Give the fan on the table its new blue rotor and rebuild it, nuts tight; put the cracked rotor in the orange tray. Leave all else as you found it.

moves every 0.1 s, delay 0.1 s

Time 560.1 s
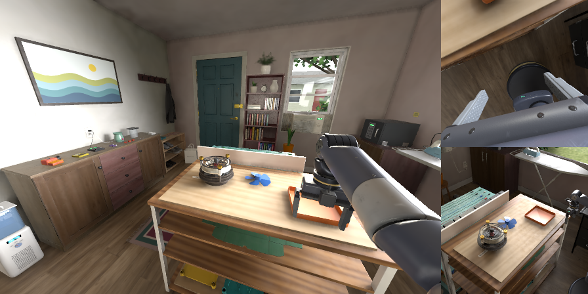C518 R573589338500600500592500461110e553539257 E524518

hold
R500498499
R500495499e500496500
R500491500e500491500
R501488500e500487500
R501484499e500483500
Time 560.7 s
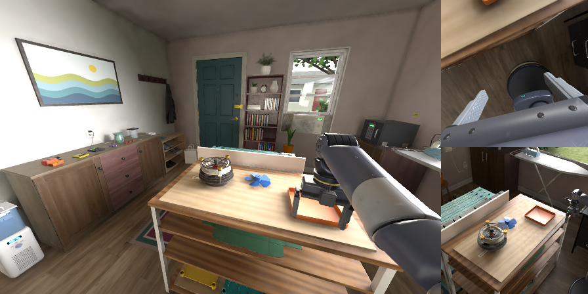C518 R573588338501600500592500461110e553539257 E524518

R500480499e500480500
R500477499e500479500
R500474499e500479500
R501476499e500480500
R500478500e500480500
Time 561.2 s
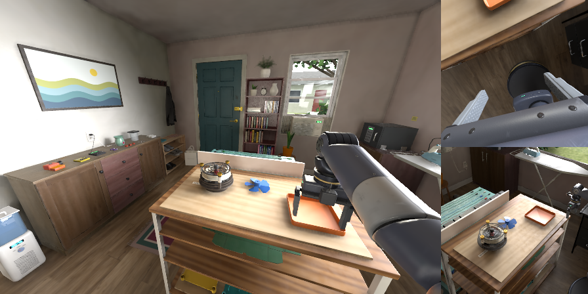C519 R572588340500600500592500460110e551541258 E524518

R500480500e500480500
R500479499e500479500
R501479499e500479500
R501478499e500479500
R500479500e500479500
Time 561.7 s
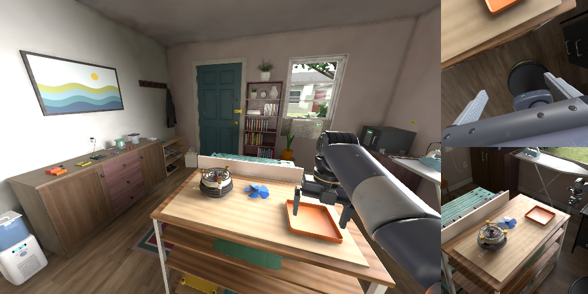C518 R572587339500600500592500460110e552540258 E524518

R500479499e500479500
R500480499e500479500
R501479499e500479500
R501477500e500479500
R500479499e500479500
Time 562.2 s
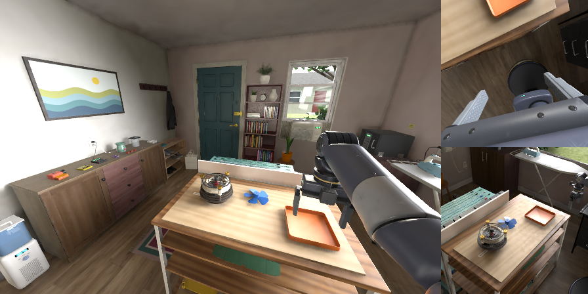C518 R571582341500600500592500461110e551534260 E524518

R500480499e500479500
R500480499e500480500
R501480499e500480500
R501479499e500480500
R500478499e500479500
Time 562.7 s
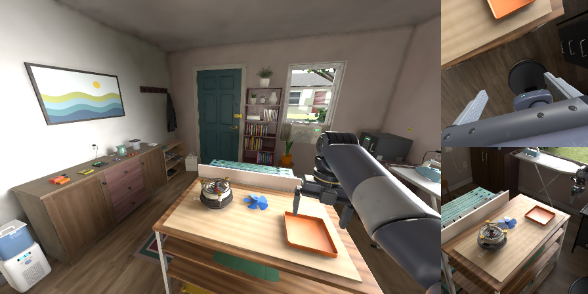C518 R569586334500600500591500459110e547539253 E524518

R500479500e500480500
R500479500e500479500
R501479499e500479500
R501480499e500479499
R500479499e500479500
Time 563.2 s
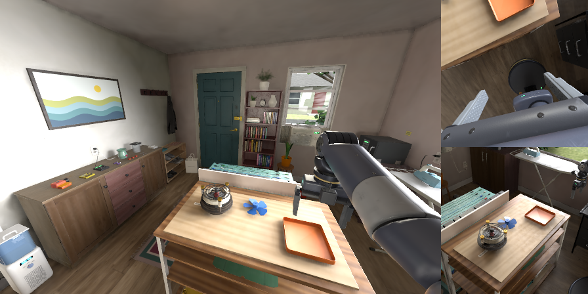C519 R572584336500600500592500460110e552537255 E524518

R500479499e500479500
R500479499e500479500
R501480499e500479500
R501482499e500479499
R500486499e500480499
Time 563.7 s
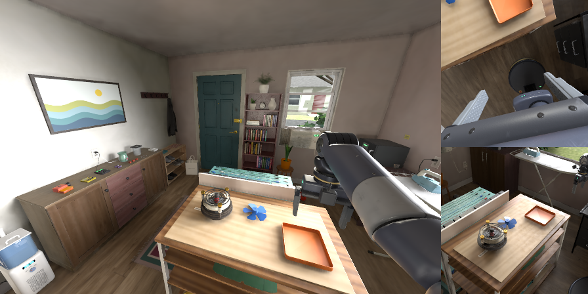C519 R573587337500600500591500460110e552540256 E524518

R500489499e500486499
R500494499e500493500
hold
hold
hold
B502503500
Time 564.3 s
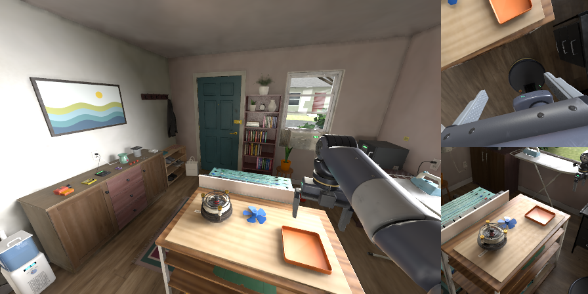C518 R572587337500600500592500460110e551537256 E524518

B505509501
R500499501 B509517503
B514525504
B518532505
B522538506
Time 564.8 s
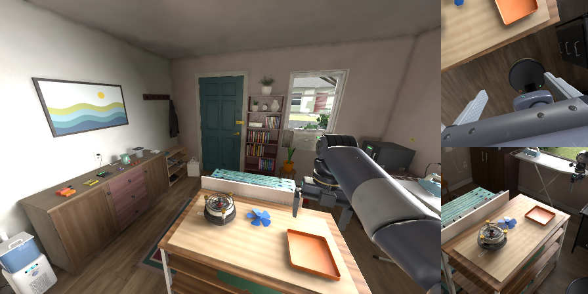C517 R571588340500600500592500461110e553538257 E524518

B525545507
B527549507
B529553508
B531556509
B533559509
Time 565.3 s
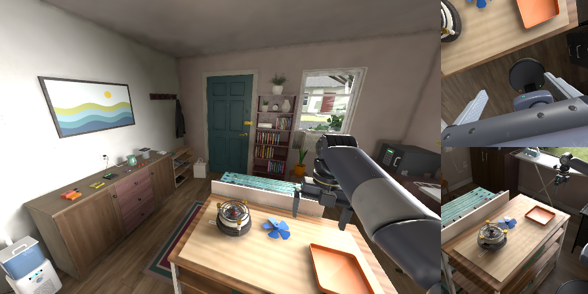C519 R572589342500600500592500461110e555540258 E524518

B534560509
B534561509
B533560509
B532559509
B531555509
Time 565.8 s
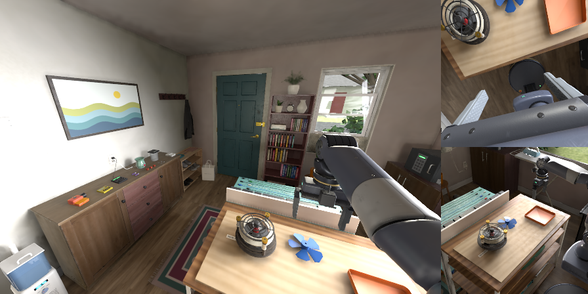C518 R568589342501600500592500461110e551539257 E524518

B529552509
B527548508
B524543506
B520536505
B517530505
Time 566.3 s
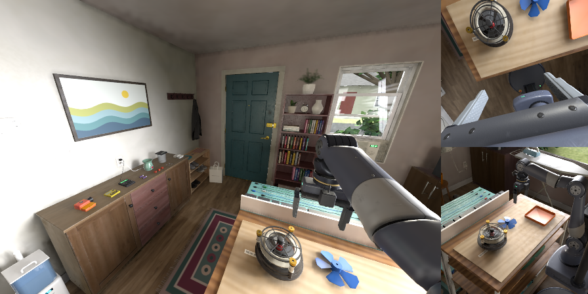C519 R571590340501600500592499460110e553541256 E524518

B512522504
B509515502
B504507501
hold
hold
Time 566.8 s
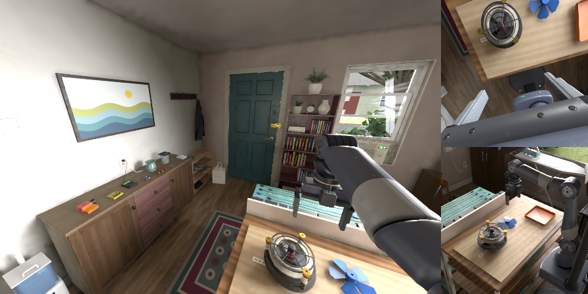C519 R572589338501600500592499461110e552539256 E524518

hold
hold
hold
hold
E496503
E477517
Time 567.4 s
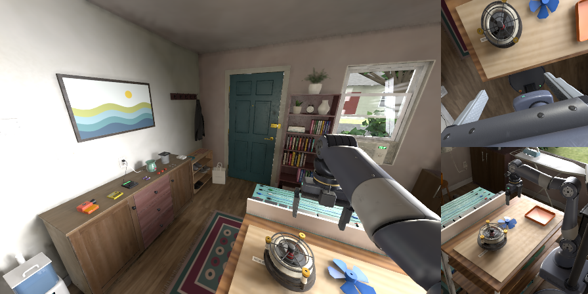C518 R574590337500600500592500461110e554540256 E524518

E446540
E412565
E386584
E376591
E383586
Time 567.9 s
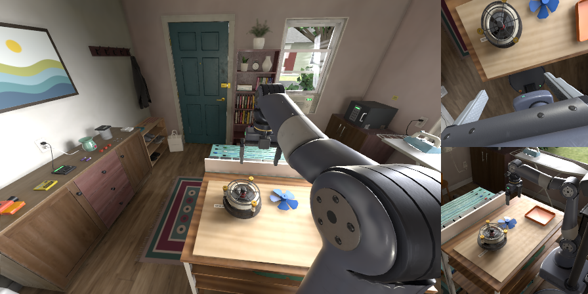C532 R535583357500600500600500492110e542534273 E502535

E404570
E439545
hold
hold
hold
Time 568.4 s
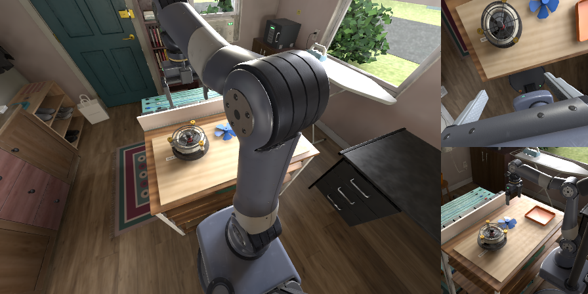C552 R474579361500600500593500538110e518529290 E478552

hold
hold
hold
R500510504500508500460
R499522510500518500460
R498535516500529500460
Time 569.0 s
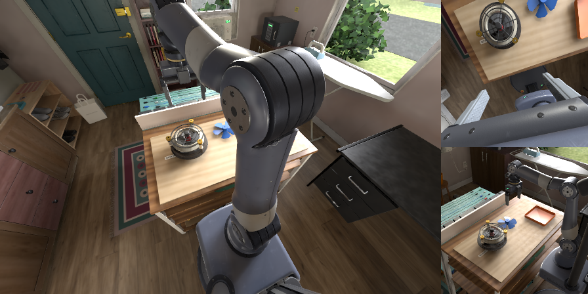C552 R472580362500600500594500535106e517529290 E478552

R497544520500537501463
R496549522500541500500
R496548522500541500500
R496548521501540500500
R497549522501541500500
